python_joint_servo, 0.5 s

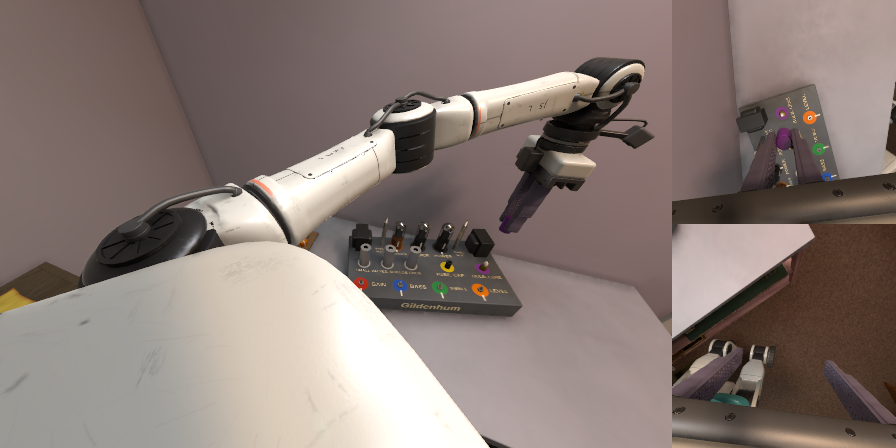R joints 110 63 -77 123 -64 110 -114, 330 -261 1092, 0 0 -100, 0 -100 0, 128. L joints 98 18 -83 39 -92 102 160, 627 230 1024, -1 0 -100, -65 -76 1, 23. Torso joints 357. Base. Head 62 40. Camera 110 74 1336, 36 68 -64, 88 -47 0
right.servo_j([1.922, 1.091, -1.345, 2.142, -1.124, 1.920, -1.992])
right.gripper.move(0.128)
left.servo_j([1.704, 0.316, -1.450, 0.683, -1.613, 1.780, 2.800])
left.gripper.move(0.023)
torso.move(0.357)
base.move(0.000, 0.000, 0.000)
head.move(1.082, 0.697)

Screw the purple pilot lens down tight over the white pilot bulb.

right.servo_j([1.921, 1.093, -1.345, 2.141, -1.124, 1.919, -1.994])
left.servo_j([1.561, 0.319, -1.476, 0.705, -1.648, 1.626, 2.911])
left.gripper.move(0.000)
